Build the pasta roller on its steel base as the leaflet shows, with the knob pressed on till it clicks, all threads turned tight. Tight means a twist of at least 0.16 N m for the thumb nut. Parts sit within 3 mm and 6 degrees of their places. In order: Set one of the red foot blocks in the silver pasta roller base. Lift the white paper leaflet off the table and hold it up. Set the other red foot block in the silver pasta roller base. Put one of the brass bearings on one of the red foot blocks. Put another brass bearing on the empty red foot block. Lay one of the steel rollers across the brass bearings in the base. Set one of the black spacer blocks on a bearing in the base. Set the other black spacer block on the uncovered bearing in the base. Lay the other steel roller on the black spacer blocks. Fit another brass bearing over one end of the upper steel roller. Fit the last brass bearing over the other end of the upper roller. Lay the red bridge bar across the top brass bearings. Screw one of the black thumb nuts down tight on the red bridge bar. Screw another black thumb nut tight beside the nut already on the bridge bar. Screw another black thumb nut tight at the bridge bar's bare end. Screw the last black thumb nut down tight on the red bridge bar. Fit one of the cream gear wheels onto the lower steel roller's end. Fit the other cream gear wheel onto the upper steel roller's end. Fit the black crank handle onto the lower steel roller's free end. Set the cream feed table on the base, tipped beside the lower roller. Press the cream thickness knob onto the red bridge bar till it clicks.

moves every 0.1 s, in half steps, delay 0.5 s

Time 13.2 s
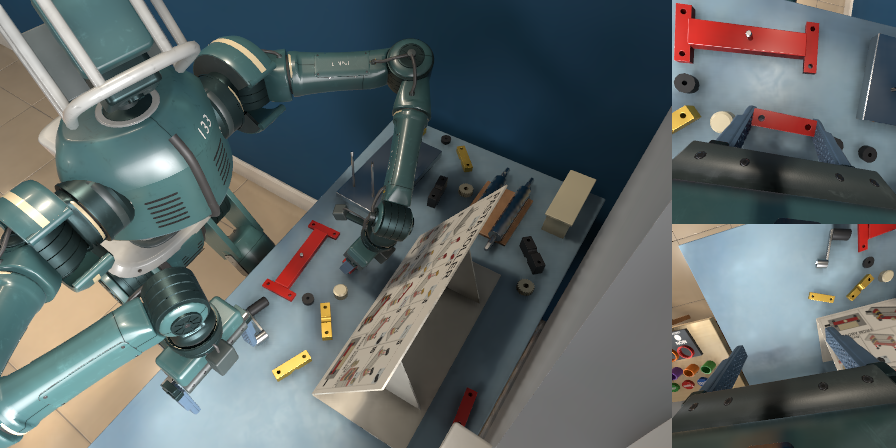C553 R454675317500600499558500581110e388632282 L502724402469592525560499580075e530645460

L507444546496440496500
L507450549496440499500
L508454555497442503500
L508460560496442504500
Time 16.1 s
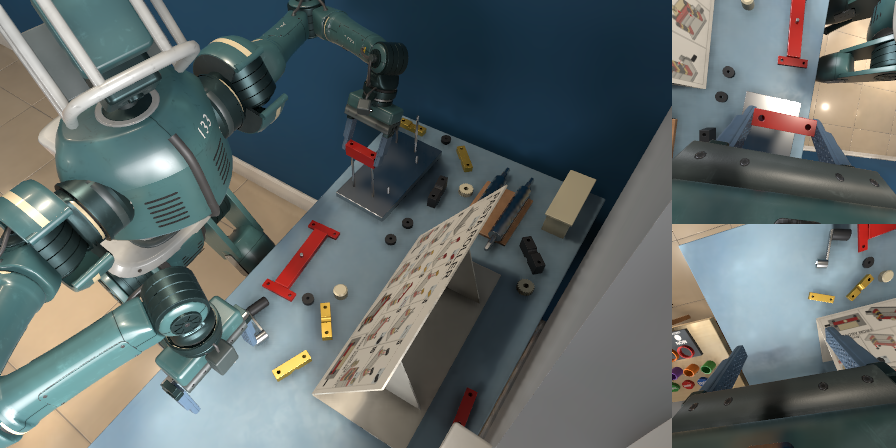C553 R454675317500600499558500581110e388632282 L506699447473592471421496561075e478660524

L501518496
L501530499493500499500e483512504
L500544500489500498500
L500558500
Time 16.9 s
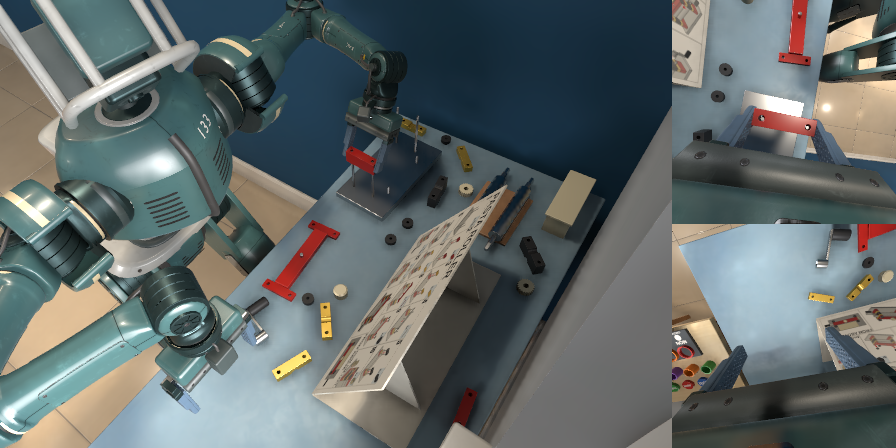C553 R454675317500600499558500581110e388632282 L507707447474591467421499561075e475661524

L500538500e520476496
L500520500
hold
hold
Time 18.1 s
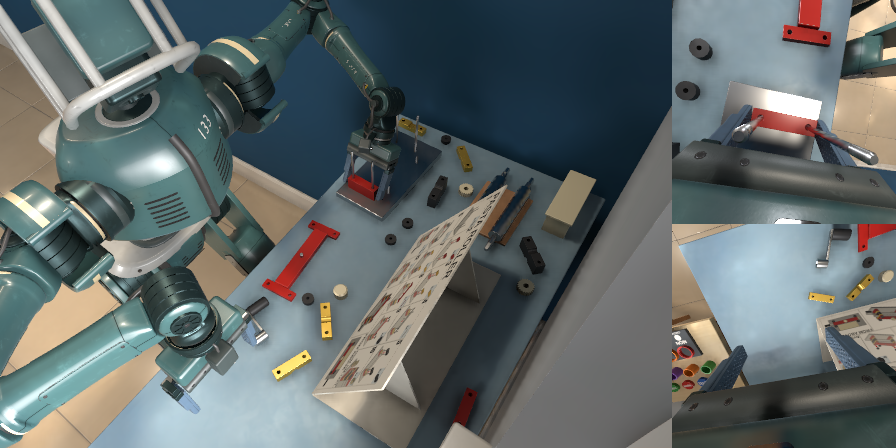C553 R454675317500600499558500581110e388632282 L507727448473590466421500561086e478657524

R589476539515540495489 L511408512e482508505
R600480544518548495500 L506398508e492510501
R603480543521554495489 L504396504e505506497
R602480545524558497500 L507396493e525498493
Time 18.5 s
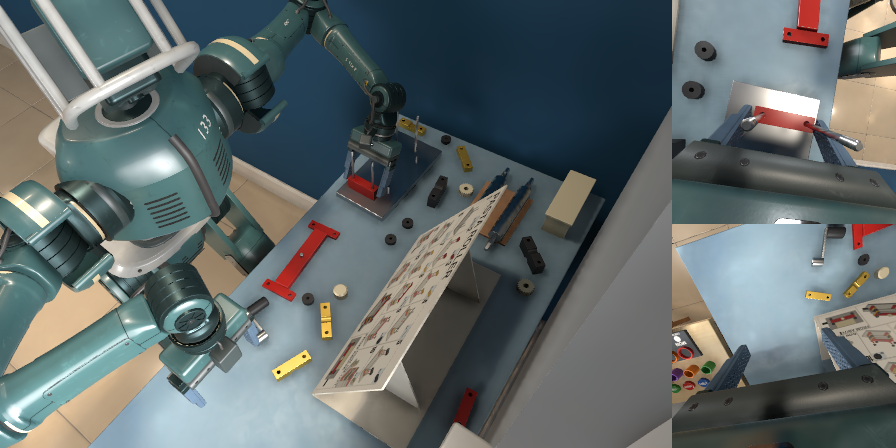C553 R458673319502600501563498578091e392631283 L508722449474590466421500561086e476657525

R602480545527560500488 L510404480e543490488
R602480545528560501500 L523434453e568476478
R602482545530560502500 L534468429e586466467
R603482543531560504500 L533490430500500500500
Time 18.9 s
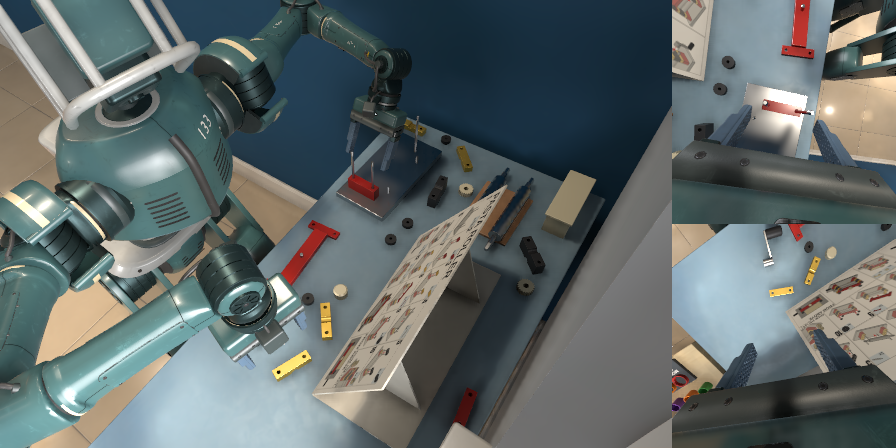C553 R479668328508599513585487551071e409627287 L510700451474590466421500561086e474658525

R605478542532558507500 L524498449
R603476543532552509500 L513500474
R603480546530548511500
R603484543529544510500 L501500499
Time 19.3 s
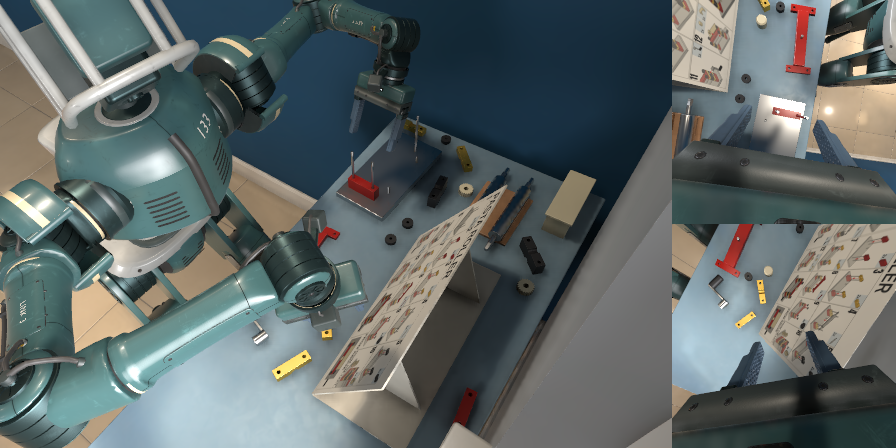C553 R502663338516595529598482505059e424626294 L514685442473590466421500562086e488654520

R594488538525536508500
R567506527516522506500
R539522516506512502500
R517518505
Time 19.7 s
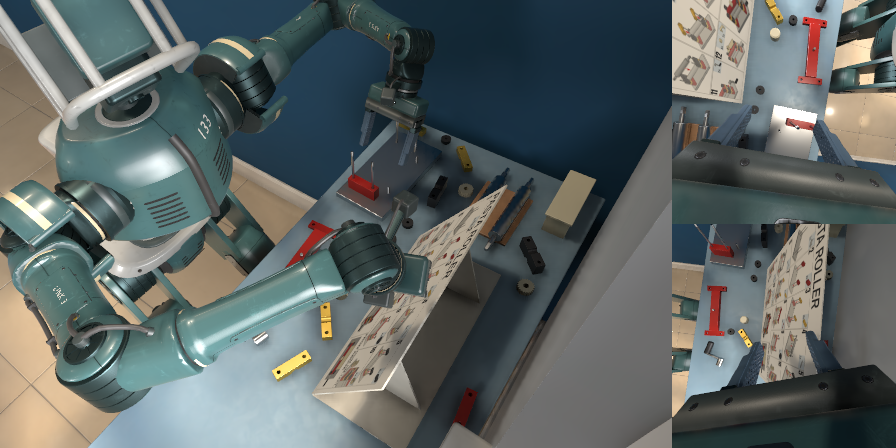C553 R524659348523588542592494462059e440627307 L517685435474590466421500561086e495651516

hold
R501502499501500499500
hold
hold
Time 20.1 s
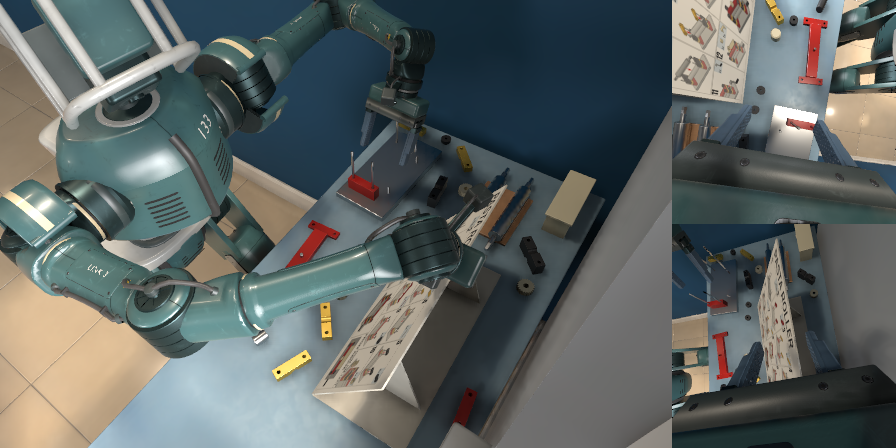C553 R539660354527583548584504446059e451630320 L518685435474590466421500561086e495651516

R499514499
R499528499
R500536497
R501536499
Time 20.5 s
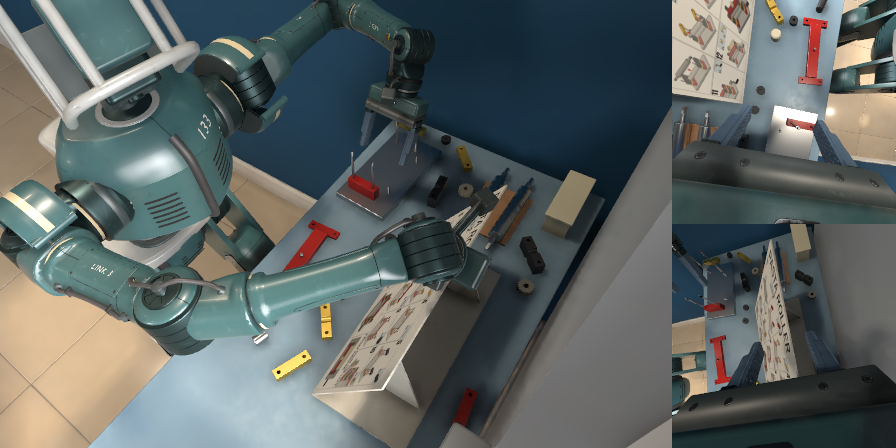C553 R540661354528583549583504445059e451631320 L518685435474590466421500561086e495651516

R500534500
R500530500
R500518500
hold
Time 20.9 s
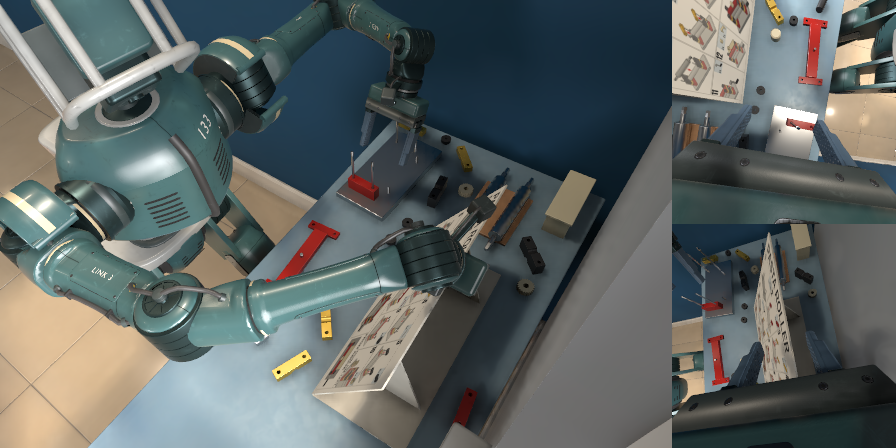C553 R540666354528583549583504445059e451633318 L518685435474590466421500561086e495651516

hold
R501498499500500500497
hold
R500500500500500500497
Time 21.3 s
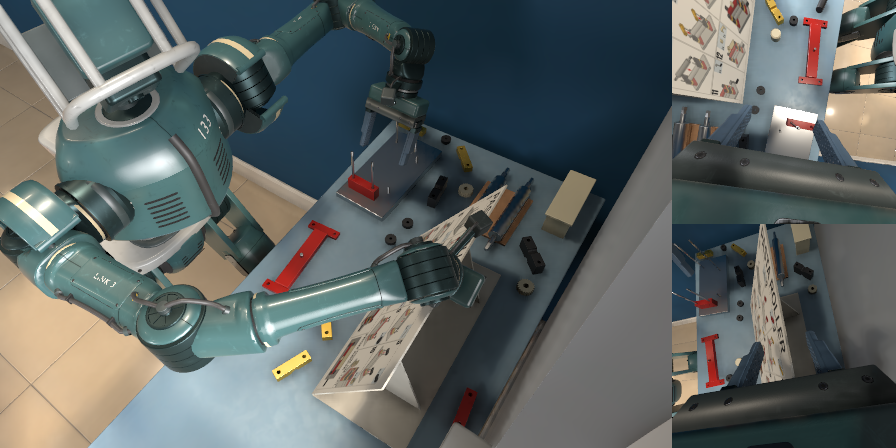C553 R540672354528583549584504445059e451636317 L518685435474590466421500561086e495651516

R499500501
R500500500500500500497
R500500500
R500500500500500500497
hold
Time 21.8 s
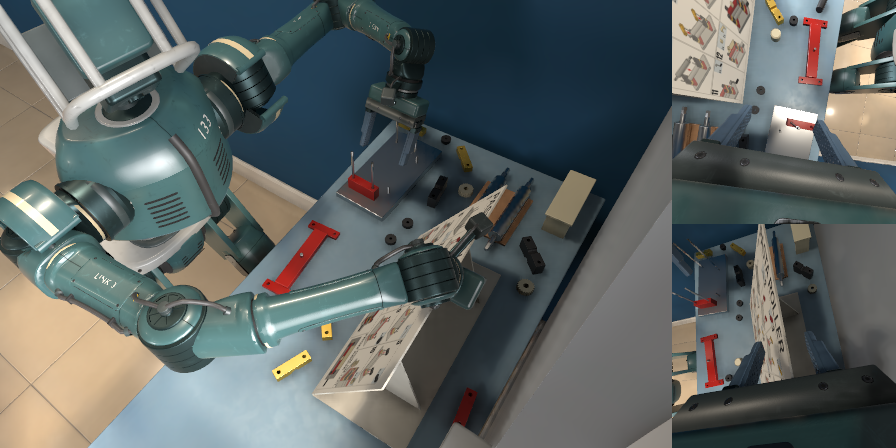C553 R540672354528583549584504445053e451636317 L518685435474590466421500561086e495651516

R500500500500500500497
hold
R500500500500500500497
hold
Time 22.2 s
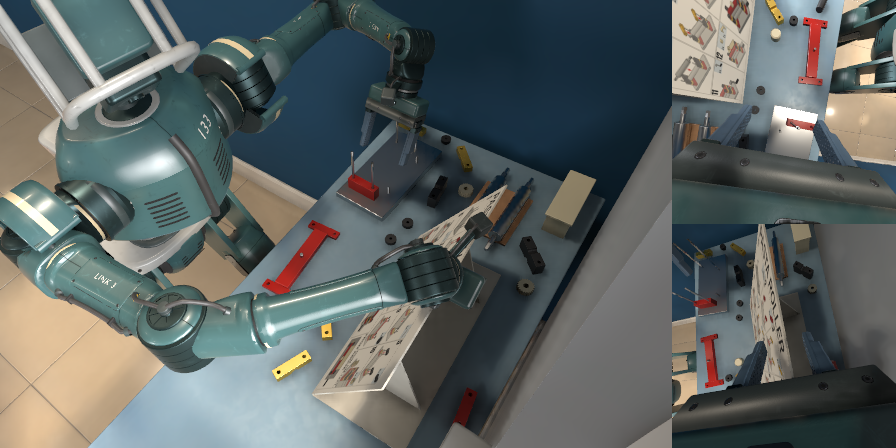C553 R540672354528583549584504445047e451636317 L518685435474590466421500561086e495651516

R500500500500500500497
hold
R500500500500500500497
hold
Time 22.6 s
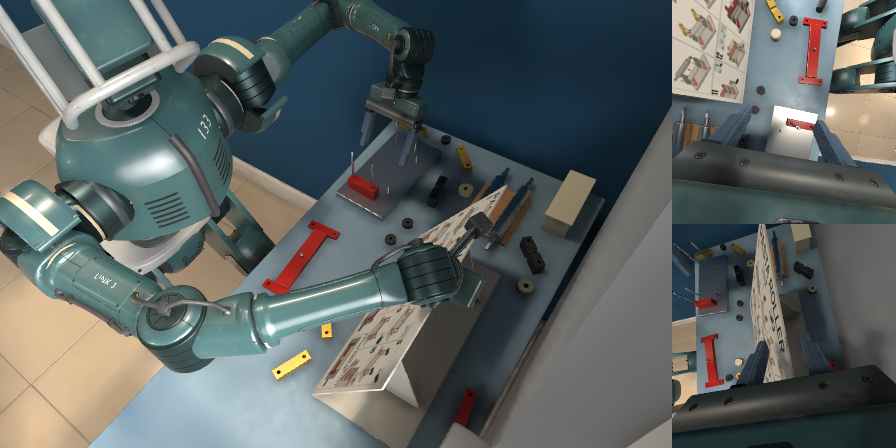C553 R540672354528583549584504445041e451636317 L518685435474590466421500561086e495651516

R500500500500500500497
hold
R500500500500500500497
hold
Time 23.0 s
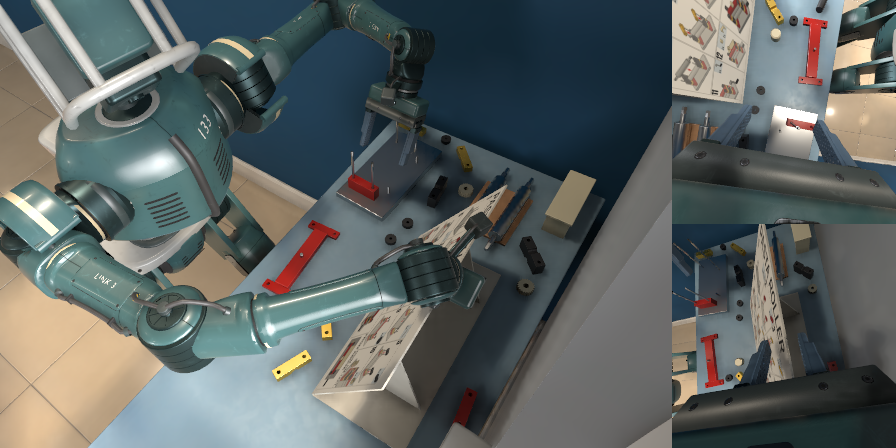C553 R540672354528583549584504445035e451636317 L518685435474590466421500561086e495651516

R500500500500500500497
hold
R500500500500500500497
hold
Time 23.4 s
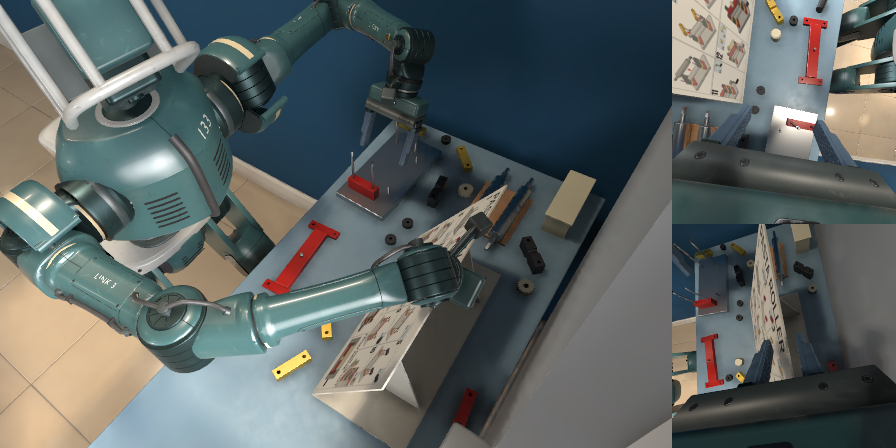C553 R540672354528583549584504445029e451636317 L518685435474590466421500561086e495651516

R500500500500500500497
hold
R500500500500500500497
hold
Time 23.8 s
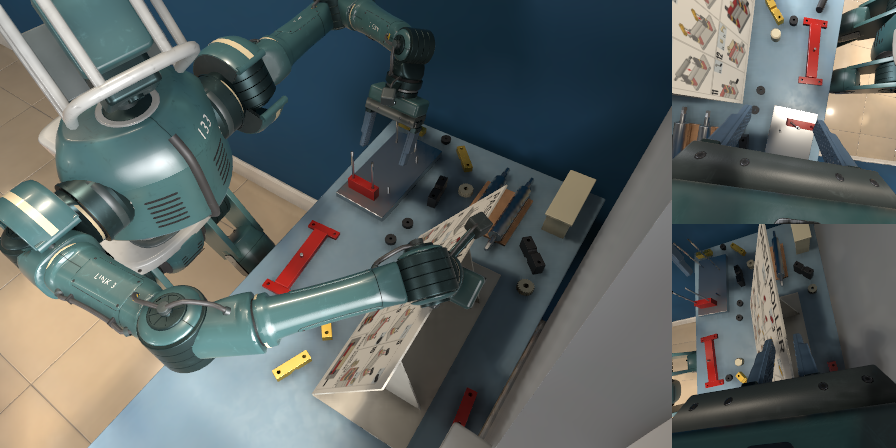C553 R540672354528583549584504445023e451636317 L518685435474590466421500561086e495651516

R500500500500500500497
hold
R500500500500500500497
hold
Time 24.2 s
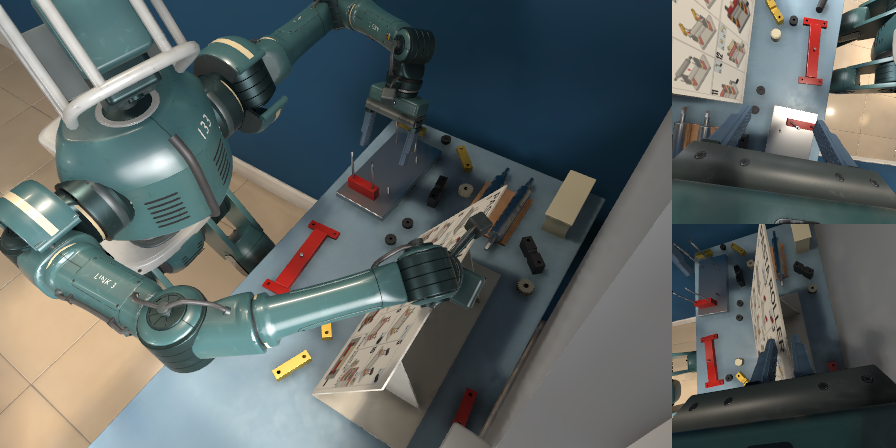C553 R540672354528583549584504445017e451636317 L518685435474590466421500561086e495651516

hold
hold
hold
hold
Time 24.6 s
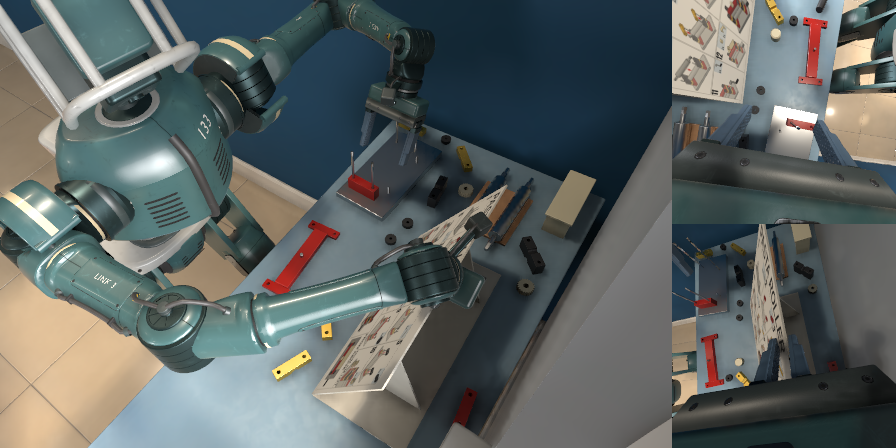C553 R540672354528583549584504445013e451636317 L518685435474590466421500561086e495651516

R490496505501500501500
R481490512
R471486517502500504497e485484481
R466482520503498505500e483480483
R462482525505498507497
R456480528505500507500
R455482530505500507500
